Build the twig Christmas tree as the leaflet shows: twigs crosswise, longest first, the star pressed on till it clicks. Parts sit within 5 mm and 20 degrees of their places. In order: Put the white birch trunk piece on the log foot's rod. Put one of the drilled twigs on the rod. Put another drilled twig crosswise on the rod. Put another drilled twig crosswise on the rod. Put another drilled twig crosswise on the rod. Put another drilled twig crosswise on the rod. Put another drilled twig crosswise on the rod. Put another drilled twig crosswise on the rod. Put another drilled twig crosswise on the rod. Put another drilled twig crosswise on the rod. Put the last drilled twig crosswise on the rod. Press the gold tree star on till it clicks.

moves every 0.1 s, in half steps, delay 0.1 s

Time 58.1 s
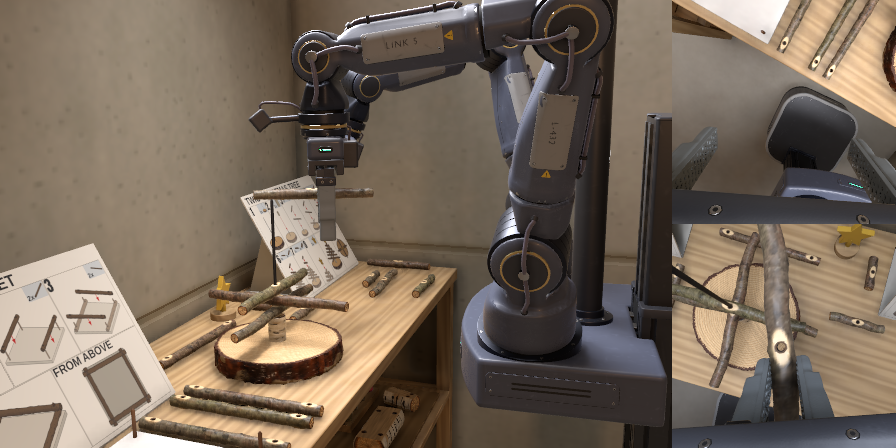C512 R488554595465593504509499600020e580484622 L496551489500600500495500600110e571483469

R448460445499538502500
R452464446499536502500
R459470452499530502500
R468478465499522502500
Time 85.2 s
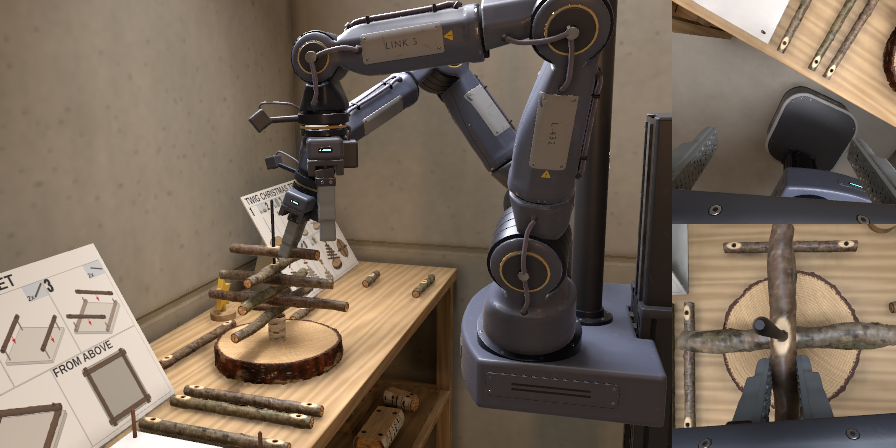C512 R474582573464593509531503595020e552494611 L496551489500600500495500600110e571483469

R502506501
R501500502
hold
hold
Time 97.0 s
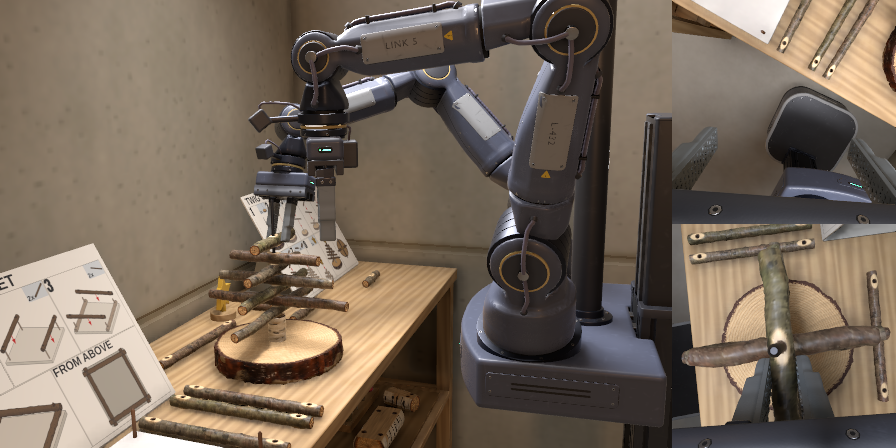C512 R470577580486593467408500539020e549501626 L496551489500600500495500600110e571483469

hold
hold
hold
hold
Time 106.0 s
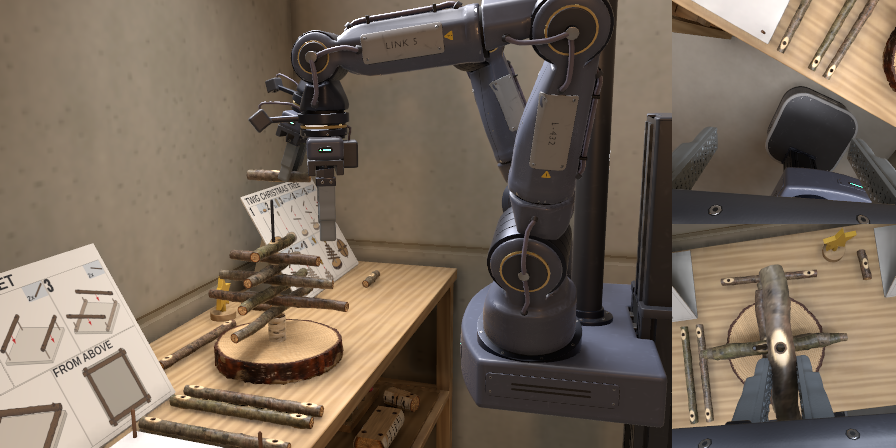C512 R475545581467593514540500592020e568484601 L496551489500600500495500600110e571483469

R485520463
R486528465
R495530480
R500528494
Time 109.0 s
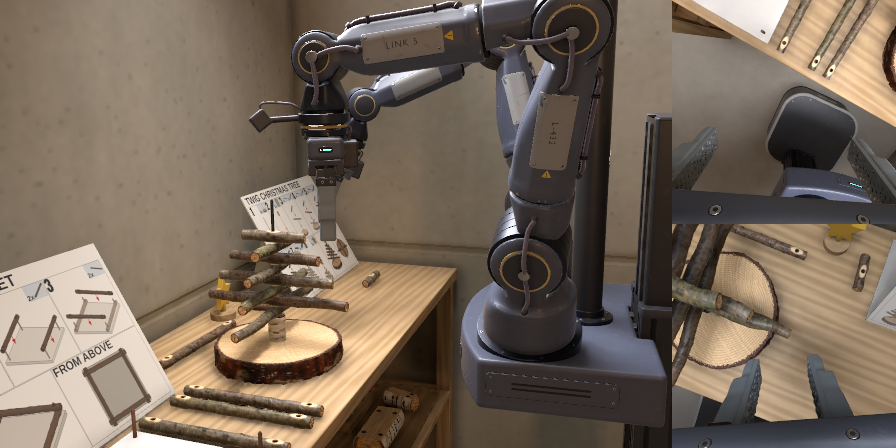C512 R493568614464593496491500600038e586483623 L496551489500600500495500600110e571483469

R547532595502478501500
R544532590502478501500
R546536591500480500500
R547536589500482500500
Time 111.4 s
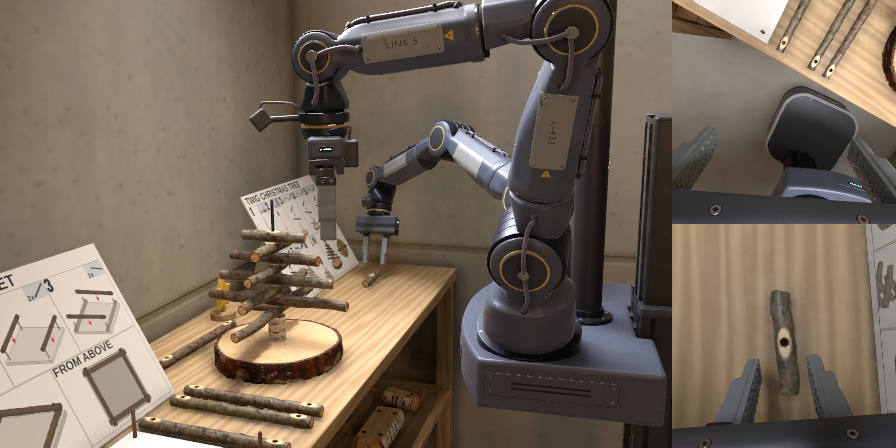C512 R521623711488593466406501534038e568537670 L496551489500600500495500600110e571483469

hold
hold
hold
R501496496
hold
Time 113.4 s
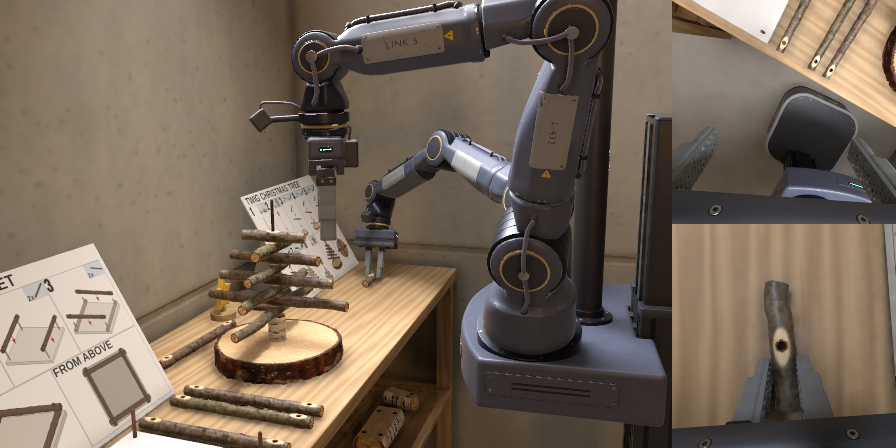C512 R521630710489593466405501533020e567541671 L496551489500600500495500600110e571484469

R493410465
R487412441
R481420423
R478430411
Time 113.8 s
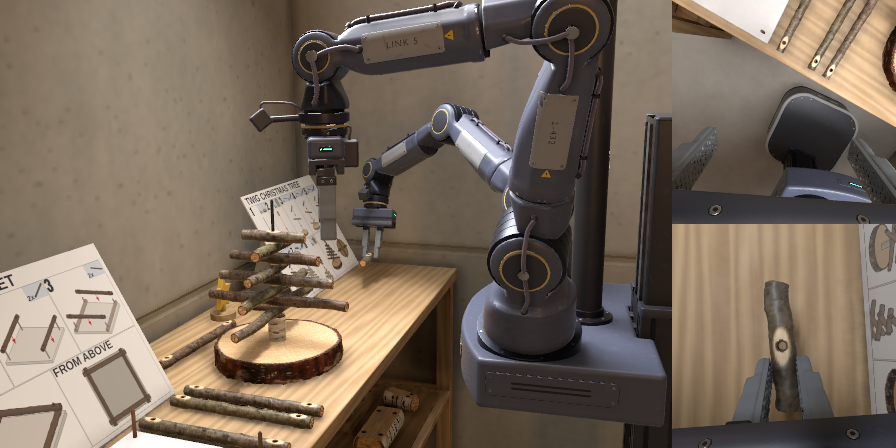C512 R518614701488593466406500533020e569527667 L496551489500600500495500600110e571483469

R479436408
R480438410500500500500
R481436408
R481436408
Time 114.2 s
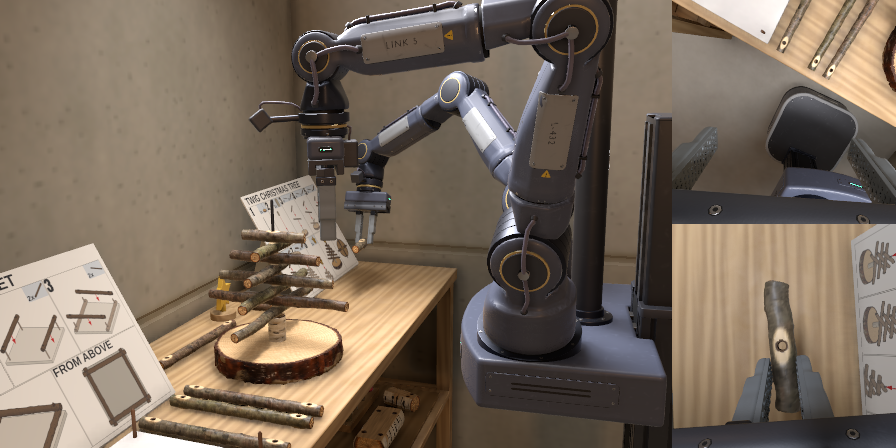C512 R513599679488594467406500533020e573506654 L496551489500600500495500600110e571483469

R483438409
R485438409
R485436409
R485436407
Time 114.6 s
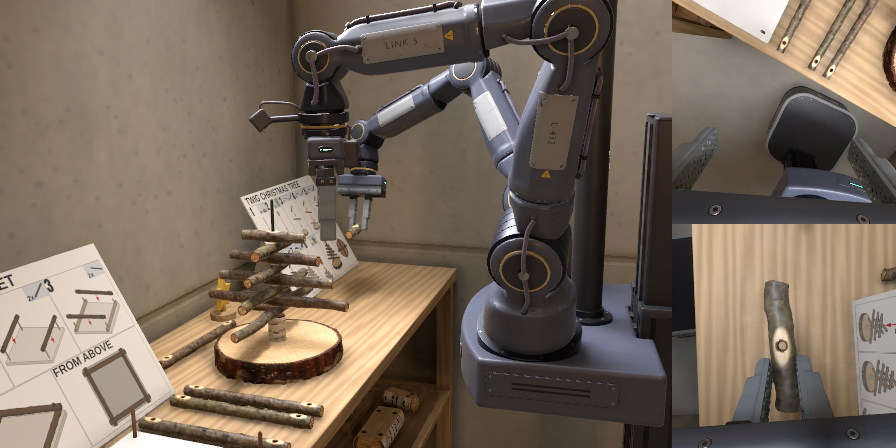C512 R509585659488594467406500533020e578496644 L496551489500600500495500600110e571483469

R486436405
R485438407
R485438407
R484438405500502500500
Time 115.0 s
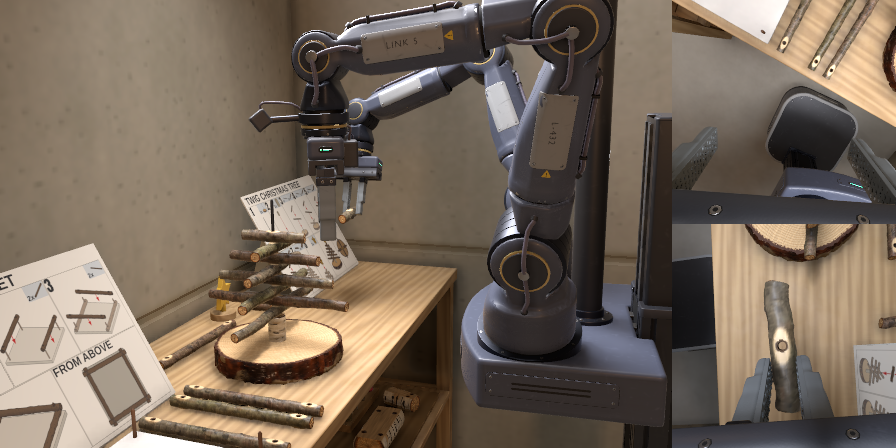C512 R506572639488594467406500533020e583490636 L496551489500600500495500600110e571483469

R481440406
R478442405
R471446405498500501500
R469450407
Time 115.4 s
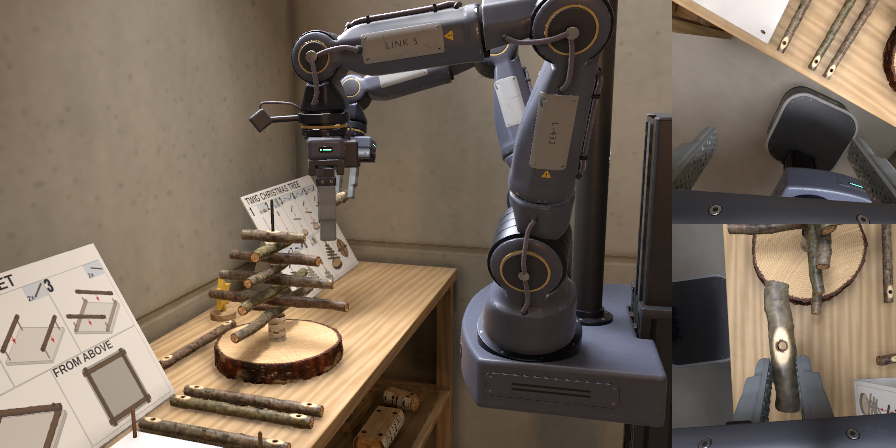C512 R500560618488594467406500534020e584487631 L496551489500600500495500600110e571483469

R463454405
R459458406
R452462407500502500500
R448466408e444504469
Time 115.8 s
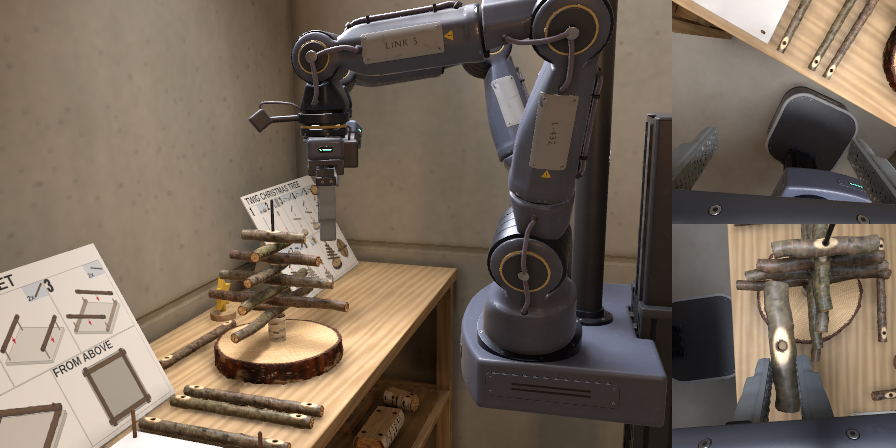C512 R491551598488594467406500534020e576487627 L496551489500600500495500600110e571483469

R445472411
R445478417
R453484434498502501500
R467488452
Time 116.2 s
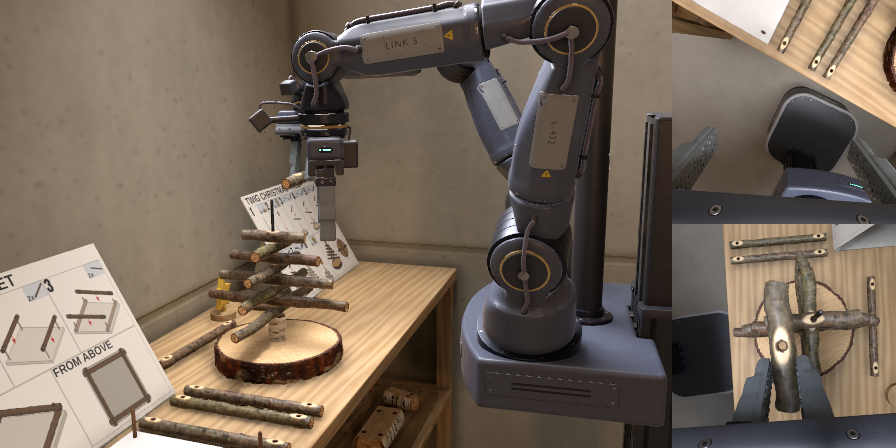C512 R479546580488594467406501535020e563489619 L496551489500600500495500600110e571483469

R484494475
R496498493
hold
hold
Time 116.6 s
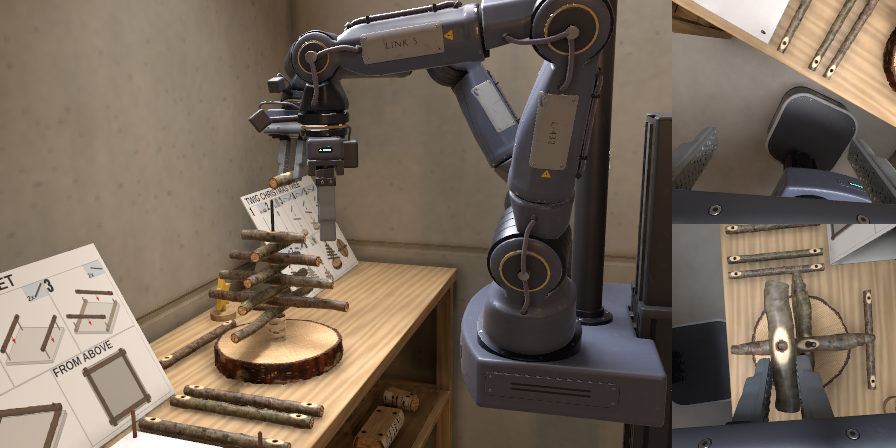C512 R477545577487593466407500536020e560490618 L496551489500600500495500600110e571483469

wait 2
R503498503
hold
R503500503
hold
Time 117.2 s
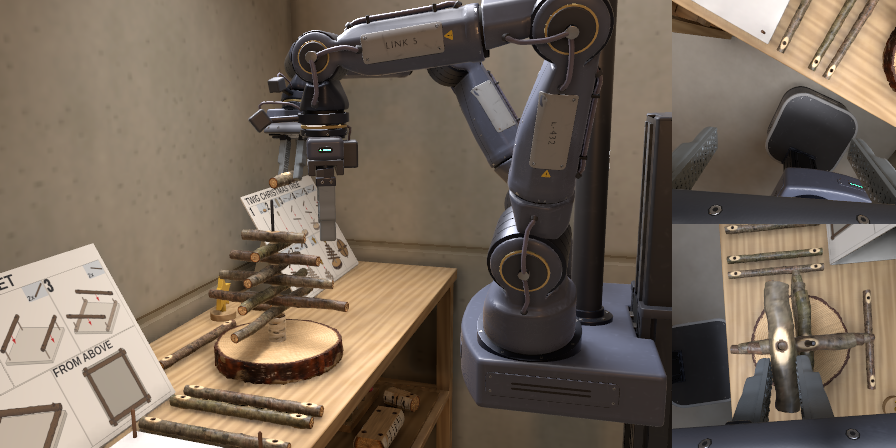C512 R477545577487593466406500535020e560490618 L496551489500600500495500600110e571483469

hold
R483506508
R465516514
R467524514
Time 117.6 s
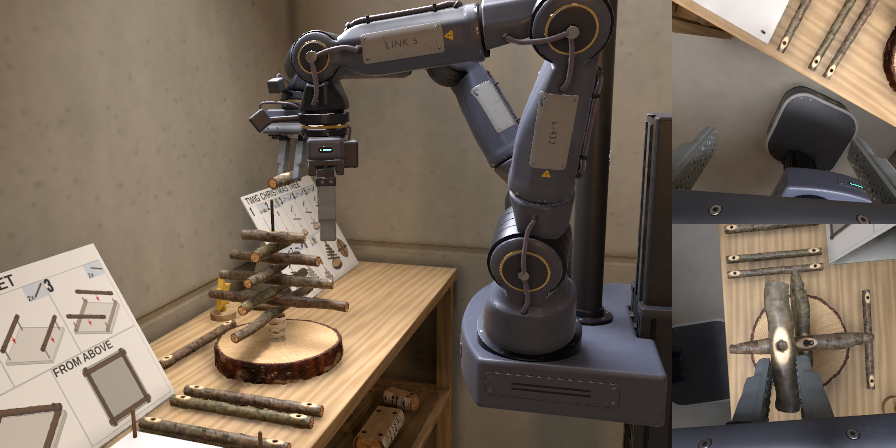C512 R475546578487593466406500535020e559491618 L496551489500600500495500600110e571483469

R479526509
R493524504
R501524502
R504528501
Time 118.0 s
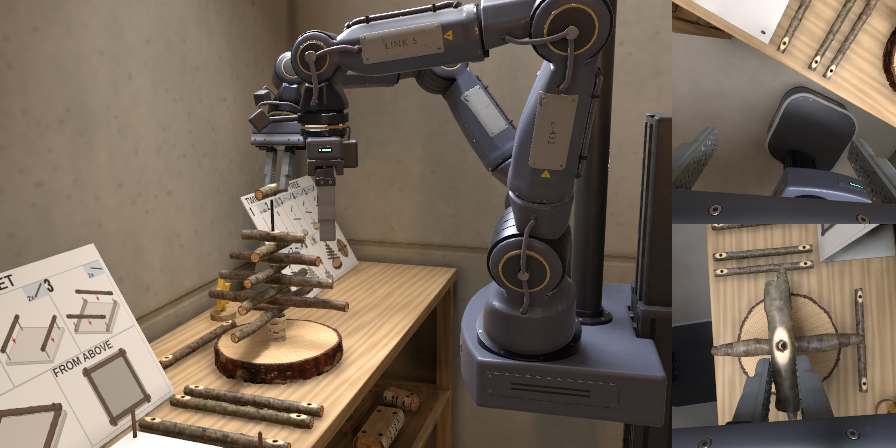C512 R470552580487593466406500535020e554494618 L496551489500600500495500600110e571483469

R502534501
R502548501
R504554501
R504546501
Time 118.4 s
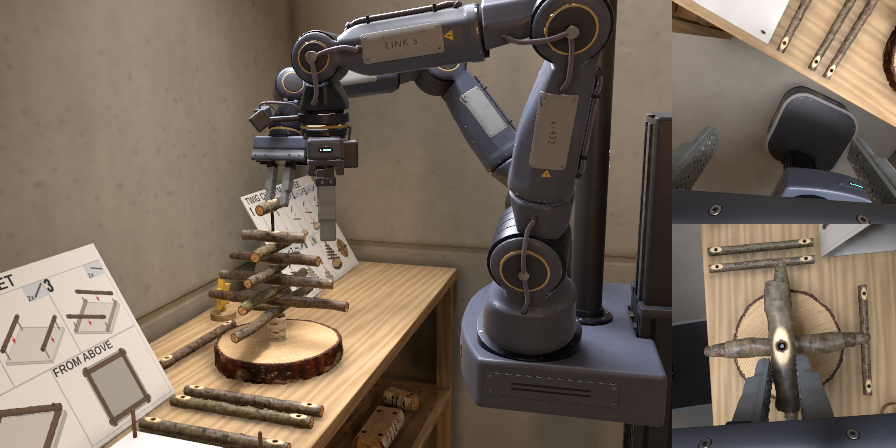C512 R470561580487593466406500535020e552496619 L496551489500600500495500600110e571483469

R504530501500500500518
R502514501
R502506501
hold
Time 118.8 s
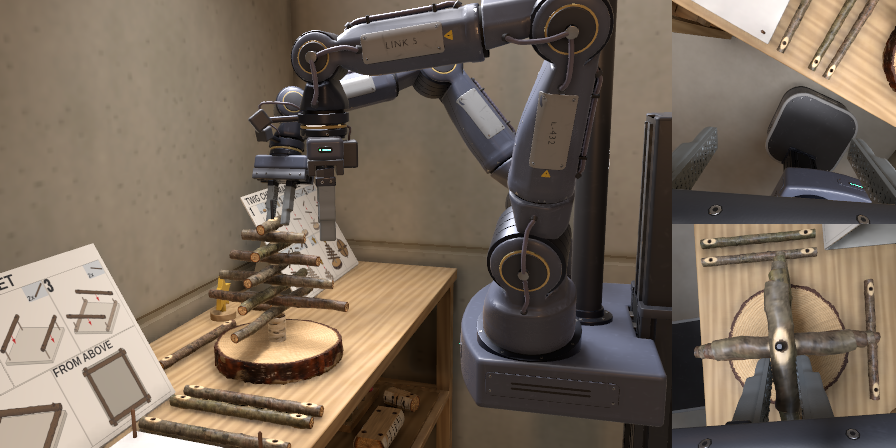C512 R470567580487593466407500536020e552496620 L496551489500600500495500600110e571483469

R504500501
hold
hold
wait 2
R509470513502502501500
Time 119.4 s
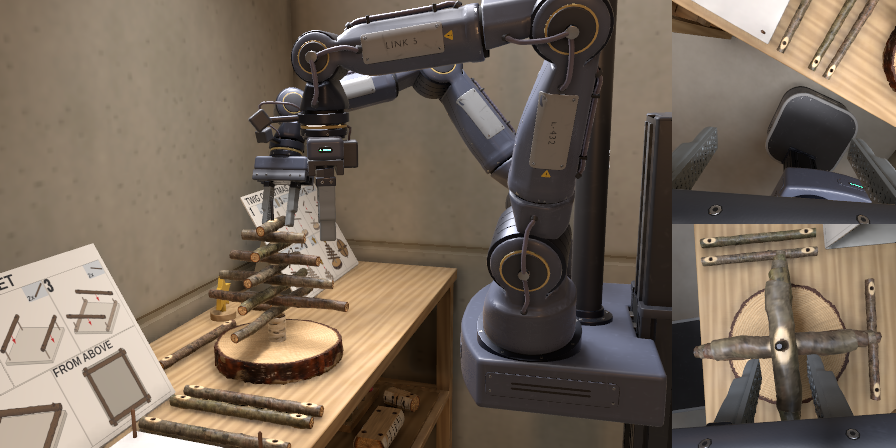C512 R470568580488593466407500535038e551496620 L496551489500600500495500600110e571483469

R518442527502506501500
R533434540502516499500
R543442547505528497500
R549448548507534498500
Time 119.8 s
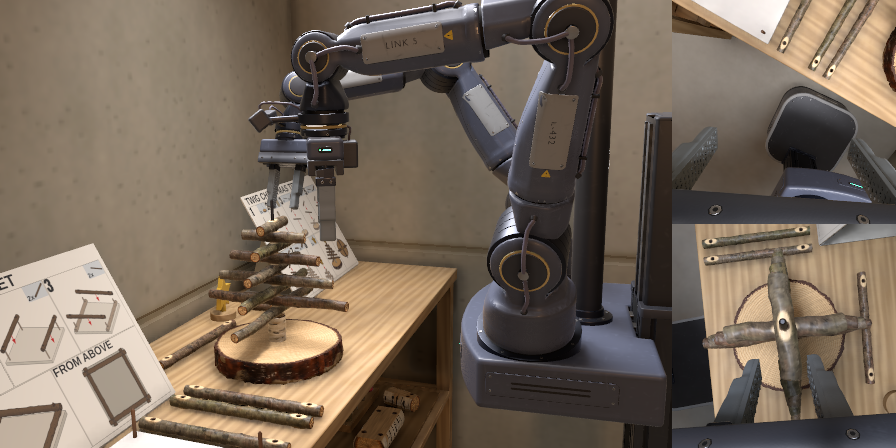C512 R475557586485594469410500544038e562490621 L496551489500600500495500600110e571483469

R550456546505536497500
R552460547505536495500
R552460547506536493512
R550460544506536493500
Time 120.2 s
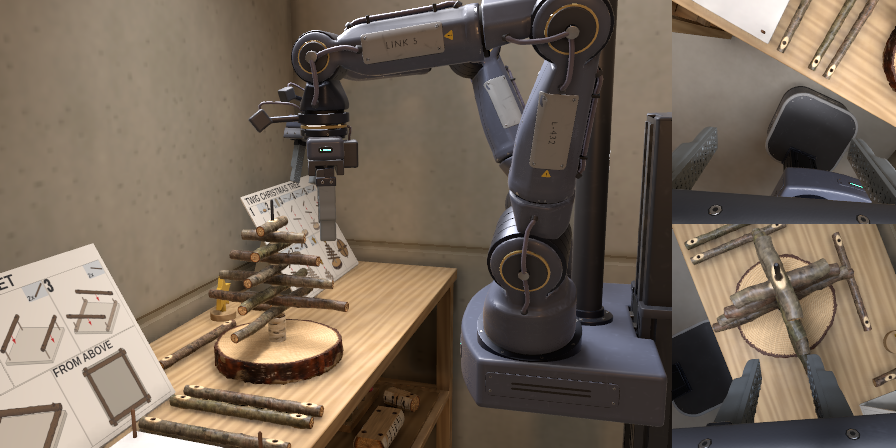C512 R484548595481595477423500564038e572486622 L496551489500600500495500600110e571483469

R550464544505536495500
R552466545505536495500
R554468547504536493500
R554472545504536493500
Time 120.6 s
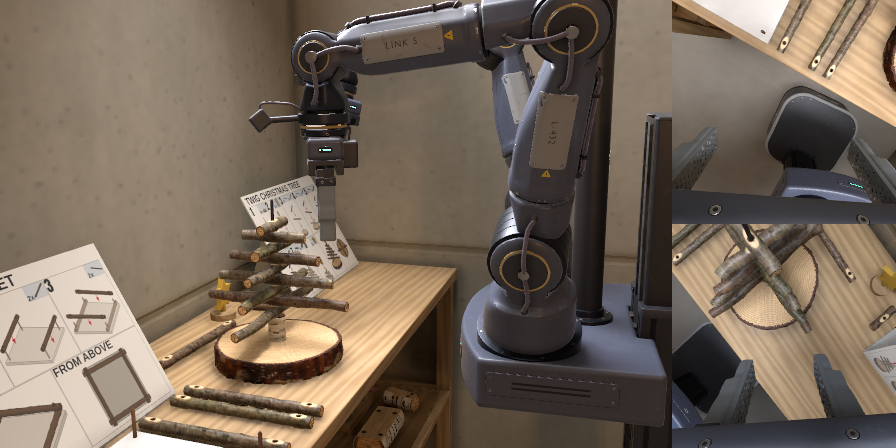C512 R496540607479597487446500584050e587482622 L496551489500600500495500600110e571483469

R554480545504536493500
R554484545502534492500
R558486548502536492500
R558492548502536492500
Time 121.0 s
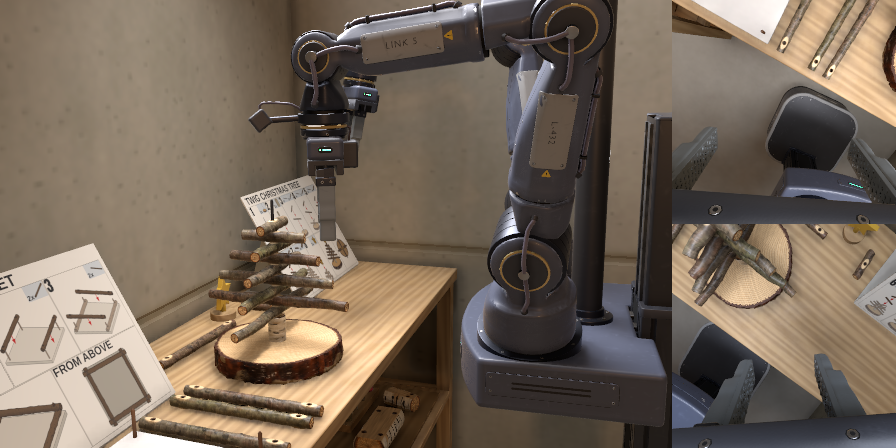C512 R507535617482598494471500596050e597482623 L496551489500600500495500600110e571483469

R558496546502536492500
R558502546502536492500
R558506546500536494500
R561512549500536494500
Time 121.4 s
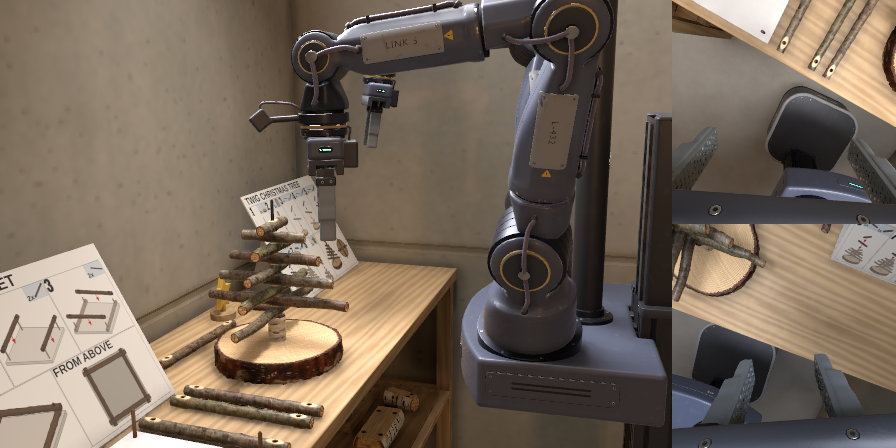C512 R519535627487599500498500600050e607482624 L496551489500600500495500600110e571483469

R560516547500534492500
R558518546500536492500
R558520546498536493500
R555524543498534493500
